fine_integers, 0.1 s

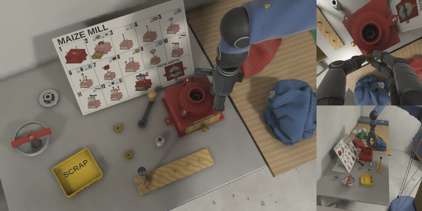R 585 -331 144, -1 0 -100, 77 -64 -1, 13, tips 0 -19 176, 15 18 177, -15 16 177. Base. Camera 249 66 1213, 35 -19 -92, -50 -86 -1
58527,-33127,14427,-28377,-13313,57,1318,0,-1854,17575,1517,1812,17715,-1517,1615,17708,0,0,0

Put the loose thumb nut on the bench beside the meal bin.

58606,-33099,14723,-28427,-13224,4,0,0,-690,17108,1517,1054,17459,-1517,1032,17465,0,2,2
